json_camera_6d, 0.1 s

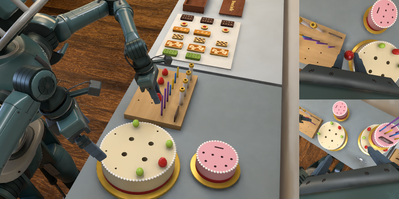R -134 88 770, 37 57 73, 43 59 -68, 110. L 29 -8 1206, 34 75 57, -16 64 -75, 29. Base. Camera 1822, 0 -75 -66
{"right": {"position": [-0.134, 0.088, 0.770], "rotation": [0.820, -0.571, 0.025, 0.432, 0.591, -0.682], "gripper": 0.110}, "left": {"position": [0.029, -0.008, 1.206], "rotation": [0.925, -0.166, -0.342, -0.161, 0.644, -0.748], "gripper": 0.029}, "base": [0.000, 0.000, 0.000]}

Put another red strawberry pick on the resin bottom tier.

{"right": {"position": [-0.134, 0.088, 0.770], "rotation": [0.820, -0.571, 0.024, 0.432, 0.591, -0.681], "gripper": 0.110}, "left": {"position": [0.029, 0.034, 1.171], "rotation": [0.911, -0.135, -0.390, -0.221, 0.638, -0.738], "gripper": 0.024}, "base": [0.000, 0.000, 0.000]}
